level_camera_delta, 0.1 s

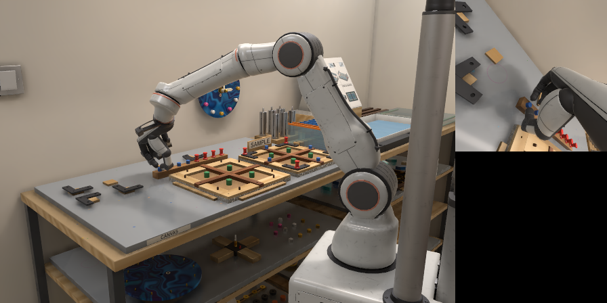R -227 425 1351, 22 96 20, -69 1 72, 10, tips 25 44 154, 25 89 157, 9 61 105, -14 57 94, -30 56 85. Base. Camera 1312, 0 26 96, 100 1 0

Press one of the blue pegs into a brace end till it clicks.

R501500501500500500499t500500500i500500500m500500500r500500499l501500499 B500500500
